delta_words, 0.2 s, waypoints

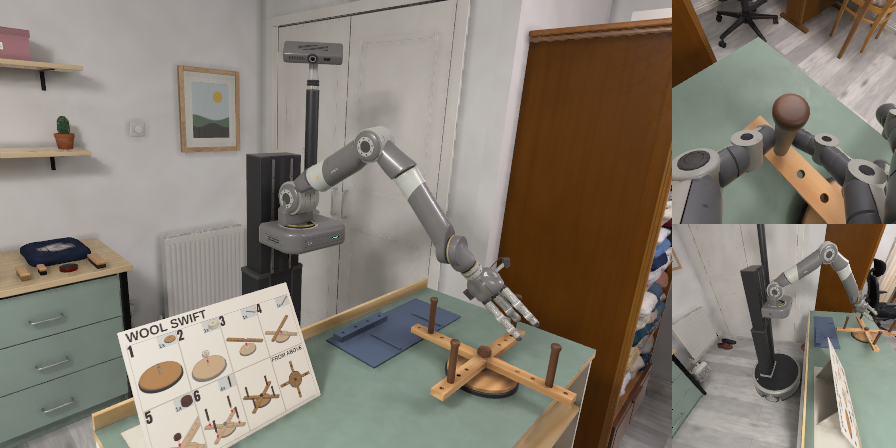R 561 569 1192, 73 68 -6, -5 -3 -100, 13, tips 0 -20 175, 30 95 176, 0 17 177, -30 104 173. Base. Camera 710, 1 25 97, 100 -4 0

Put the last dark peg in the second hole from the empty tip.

R down 4 tipnear 1 close 13t500513495i500500500m500481492r500500500 B500500500
